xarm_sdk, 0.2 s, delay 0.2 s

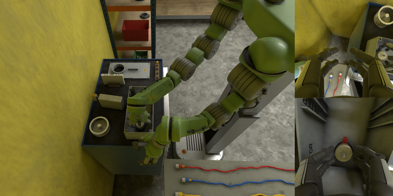R 502 203 55, 2 -13 -99, -98 -18 0, 47, tips 18 -31 146, 18 32 146, -18 31 146, -18 -32 146. L 462 411 184, 39 8 -92, 21 -98 0, 28, tips 18 22 147, 18 -22 147, -18 -22 147, -18 22 147. Base. Camera 412 613 926, 5 -55 -83, -100 -5 -3
right.set_servo_cartesian([502.3, 203.5, 55.0, 179.8, -7.7, -79.7])
right.set_gripper_position(317)
right.move_thumb(18.2, -31.3, 146.0)
right.move_index(18.4, 31.7, 146.5)
right.move_middle(-18.4, 31.2, 146.3)
right.move_ring(-18.4, -31.5, 146.0)
left.set_servo_cartesian([461.8, 410.6, 184.1, 179.9, -23.6, 12.3])
left.set_gripper_position(189)
left.move_thumb(18.4, 22.0, 146.8)
left.move_index(18.4, -22.0, 146.6)
left.move_middle(-18.4, -22.0, 146.6)
left.move_ring(-18.4, 22.0, 146.6)
base.move(0.0, 0.0, 0.0)

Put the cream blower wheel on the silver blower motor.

right.set_servo_cartesian([501.8, 203.6, 115.3, 179.8, -7.7, -79.7])
right.move_thumb(18.3, -31.2, 145.9)
right.move_index(18.4, 31.9, 146.4)
right.move_middle(-18.4, 31.4, 146.2)
right.move_ring(-18.4, -31.0, 146.0)
left.set_servo_cartesian([464.7, 408.8, 183.8, 179.9, -23.6, 12.3])
left.move_thumb(18.4, 21.6, 146.7)
left.move_index(18.4, -22.2, 146.9)
left.move_middle(-18.4, -22.2, 146.9)
left.move_ring(-18.4, 22.2, 146.9)
base.move(0.2, 0.1, 0.0)
